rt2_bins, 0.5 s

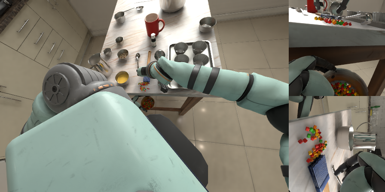R 285 326 828, 44 43 -79, -69 72 0, 28, tips 13 11 105, 13 66 105, 5 37 62. L 187 238 700, 53 -61 -59, -75 -67 2, 76, tips 12 8 104, 17 -82 105, 3 -80 106. Head 52 60. Camera 150 54 1243, 9 39 -92, 76 -62 -19

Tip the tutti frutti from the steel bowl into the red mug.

0 129 128 116 128 128 128 156 128 126 128 128 131 128 128 128 128 128 128 128 128 128 128 63 128 128 128 128 128 128 128 128 128 128 128
